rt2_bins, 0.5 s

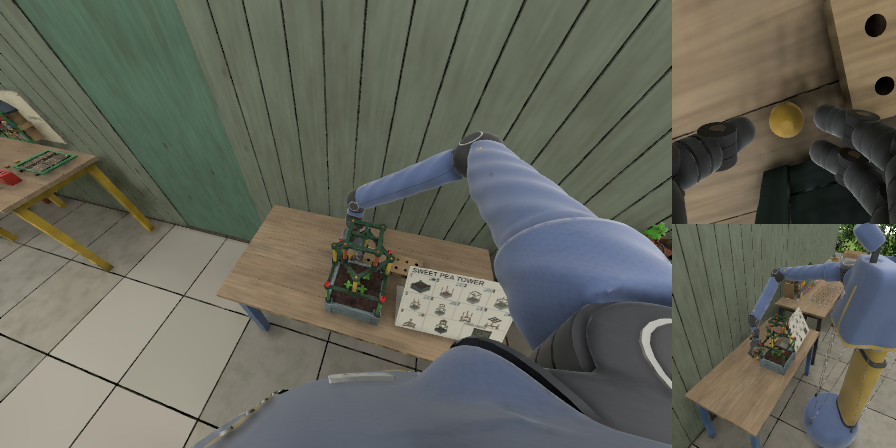R 741 -248 67, 1 0 -100, -80 -60 -1, 44, tips 0 -34 176, 15 32 178, -15 32 178. Base. Camera 134 -24 1040, 63 -15 -76, -23 -97 0

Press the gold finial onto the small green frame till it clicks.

0 128 128 105 128 128 128 181 128 128 128 128 128 128 128 128 128 128 128 128
